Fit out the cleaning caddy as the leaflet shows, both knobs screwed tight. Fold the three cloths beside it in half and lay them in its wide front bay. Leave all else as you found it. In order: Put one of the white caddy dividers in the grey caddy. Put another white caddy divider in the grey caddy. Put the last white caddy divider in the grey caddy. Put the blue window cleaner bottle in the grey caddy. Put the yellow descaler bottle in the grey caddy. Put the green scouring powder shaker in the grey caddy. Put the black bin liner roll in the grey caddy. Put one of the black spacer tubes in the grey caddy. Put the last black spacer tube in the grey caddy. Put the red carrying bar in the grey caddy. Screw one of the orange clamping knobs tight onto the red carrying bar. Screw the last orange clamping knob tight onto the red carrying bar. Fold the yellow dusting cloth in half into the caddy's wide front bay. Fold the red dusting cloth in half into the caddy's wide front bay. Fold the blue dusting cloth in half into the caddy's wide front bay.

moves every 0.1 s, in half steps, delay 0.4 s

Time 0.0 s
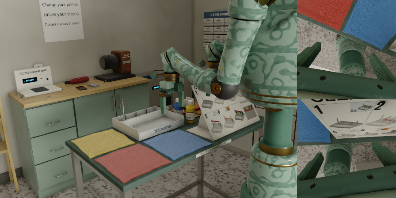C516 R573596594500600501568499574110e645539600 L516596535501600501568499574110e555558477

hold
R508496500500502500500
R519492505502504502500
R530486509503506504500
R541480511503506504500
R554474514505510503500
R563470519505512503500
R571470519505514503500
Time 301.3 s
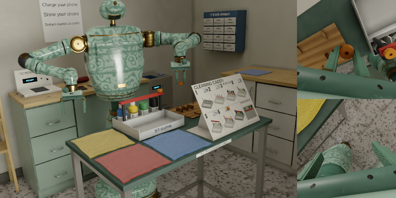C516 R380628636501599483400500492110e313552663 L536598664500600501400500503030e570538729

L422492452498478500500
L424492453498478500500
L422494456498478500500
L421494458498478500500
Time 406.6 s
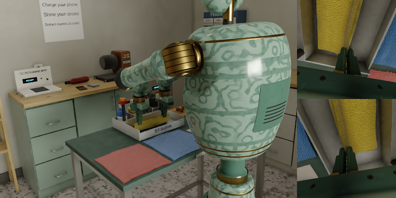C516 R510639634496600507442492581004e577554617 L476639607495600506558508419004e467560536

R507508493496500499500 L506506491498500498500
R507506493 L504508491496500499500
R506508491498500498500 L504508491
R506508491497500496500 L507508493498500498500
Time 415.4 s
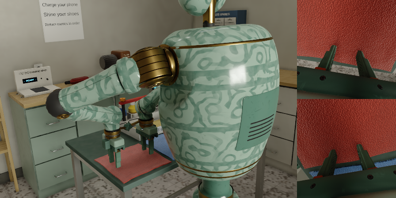C516 R486650548500600500442500581046e541558576 L452651521500600500558500418046e421563464

R502502500 L504504497
L503506495
R500502500 L502504498
R500502500 L500504500
L500506500
R500502500
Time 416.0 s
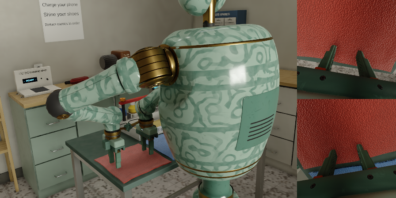C516 R486650548500600500442500581046e541559576 L452651520500600500558500418046e421563463

L502504500
R500502498500500500495 L502506500500500500494
R502502498 L502506500
R502504500 L500506500
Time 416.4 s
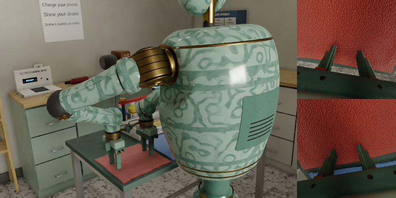C516 R486651548500600500442500581046e541559576 L452652520500600500558500419046e421564464

hold
R500504500500500500496 L500504500500500500494
R500504500
R500500500 L500500500
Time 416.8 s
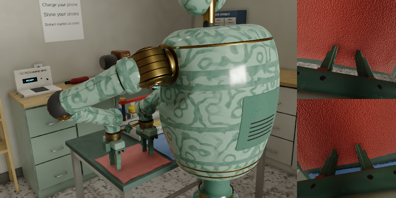C516 R486651548500600500442500581041e541560576 L452653520500600500558500419041e422564464

hold
hold
hold
hold
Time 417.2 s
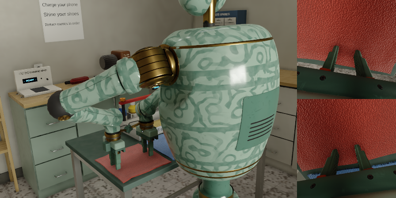C516 R486652548500600500442500581037e541560576 L452653520500600500558500418036e422564464

R500500500500500500494 L500500500500500500496
L500502500
R500502500
L500504500
R500502500500500500496 L500504500500500500495
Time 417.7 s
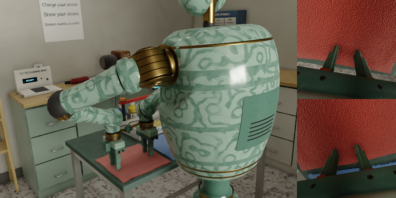C516 R486652548500600500442500581037e541560576 L452653520500600500558500418035e421564464

hold
R500502500500500500495 L500502500500500500495
R500504500
R500504500500500500495 L500504500500500500494
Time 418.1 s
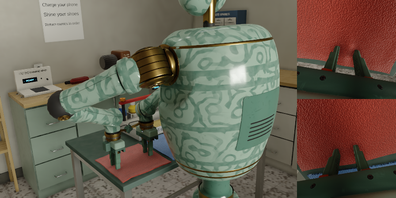C516 R486652548500600500442500581031e541560576 L452653520500600500558500419032e422564464

hold
R502502500500500500494 L500504498500500500496
hold
R500504500500500500496 L500504498500500500495
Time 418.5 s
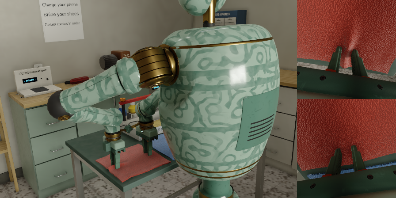C516 R486652548500600500442500581023e541560576 L452653520500600500558500419023e422564464

hold
R500502500500500500497 L500504498500500500497
hold
R500504500500500500495
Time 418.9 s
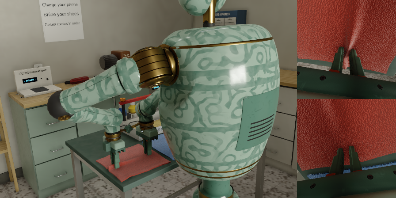C516 R486652548500600500442500581013e541560576 L452653520500600500558500419015e422564464

hold
hold
hold
R500502500
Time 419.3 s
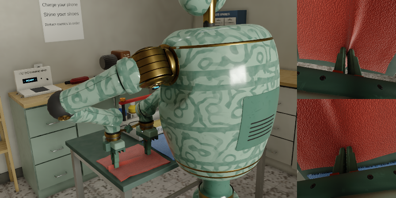C516 R486652548500600500442500581004e541560576 L452653520500600500558500419006e422564464

hold
hold
R502504500
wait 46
R500498500
R500492500500500500540
R500492500500500500540
R500494500500500500540
hold
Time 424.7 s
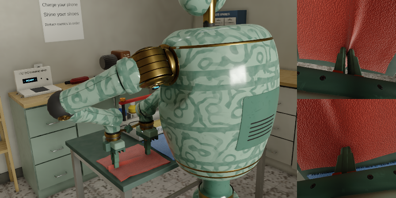C516 R486652548500600500442500581000e541560576 L452653520500600500558500419006e422564464

hold
hold
hold
hold
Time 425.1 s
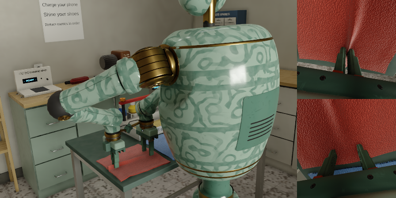C516 R486651548499600500442500581047e541560576 L452653520500600500558500419006e422564464

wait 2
R500502500
R500504500
R500506500
hold
R500504498
R500504498
R500504500
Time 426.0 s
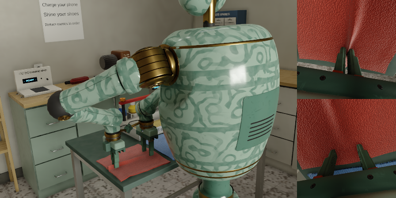C516 R485652548500600500442500581047e541560576 L452653520500600500558500419006e422564464

R500504500
hold
hold
R500504500
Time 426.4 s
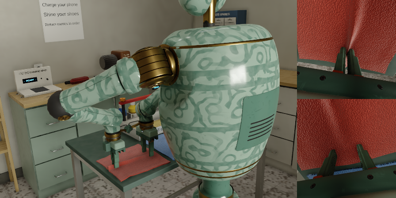C516 R485652548500600500442499581047e541560576 L452653520500600500558500419006e422564464

hold
hold
hold
R500504500500500500494
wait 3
R500506498500500498496
hold
R502504498
hold
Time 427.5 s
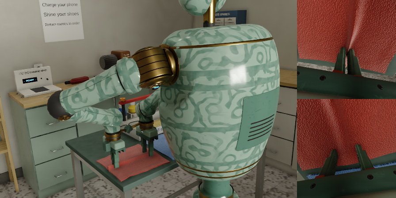C516 R485652548500600500442499581041e541561576 L452653520500600500558500419006e422564464

R500504500498500500494
hold
hold
hold
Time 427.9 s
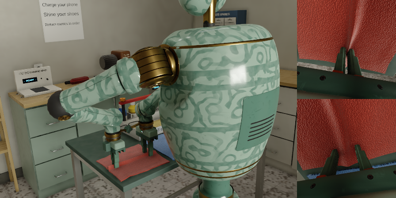C516 R485652548500600501442500581038e541561575 L452653520500600500558500419006e422564464

R502504500500500500496
hold
hold
hold
R502506500500500500494
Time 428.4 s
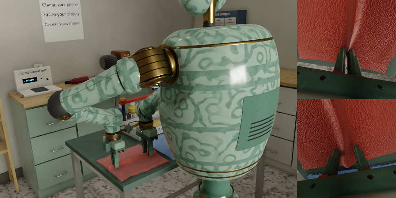C516 R485652548500600500442500581033e541561575 L452653520500600500558500419006e422564464

hold
R502504500
hold
R502504500500500498496
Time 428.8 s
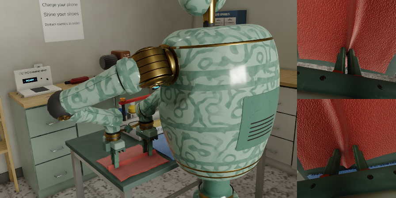C516 R485652548500600500442500581024e541561576 L452653520500600500558500419006e422564464

hold
R500506500500500500500
hold
R502504500500500500494
hold
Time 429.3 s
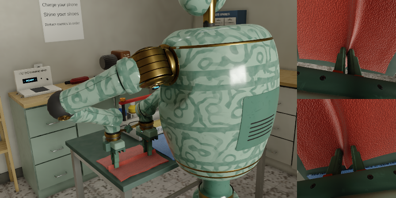C516 R485652548500600500442500581021e541561575 L452653520500600500558500419006e422564464

hold
hold
R500504500500500500496
hold
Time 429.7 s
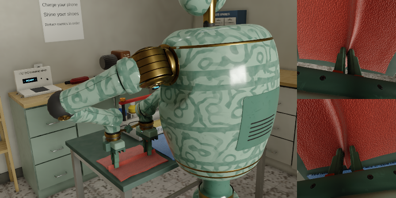C516 R485652548500600500442500581016e541561575 L452653520500600500558500419006e422564464

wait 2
R500506500500500500496
R500504500500500500504
R500504502500500500509
hold
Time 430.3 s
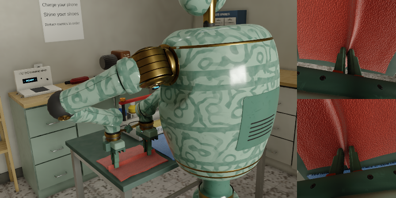C516 R485652548500600500442499581013e541561575 L452653520500600500558500419006e422564464

R500504502500502500497
hold
R500506502500500500500
hold
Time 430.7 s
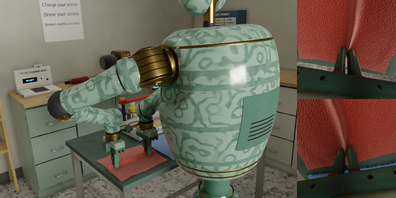C516 R485652548500600500442500581009e541561575 L452653520500600500558500419006e422564464

R500504502
hold
R500504502500500500490
hold
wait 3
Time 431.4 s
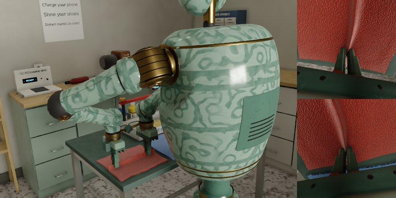C516 R485652548500600500442500581005e541561576 L452653520500600500558500419006e422564464

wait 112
L500500500
hold
hold
hold
L500500500
hold
hold
hold
L500500500500500500509
hold
hold
hold
L500500500500500500493
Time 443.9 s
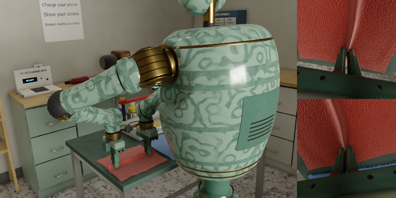C516 R485652547500600500442500581004e541561576 L452653520500600500558500419006e422564464

L500500500500500500493
L500500500500500500493
L500500500500500500495
hold
hold
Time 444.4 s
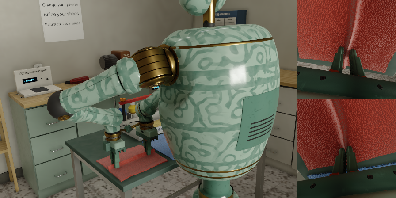C516 R485652547500600500442500581004e541561576 L452653520500600500558500419015e421564464

hold
hold
hold
hold
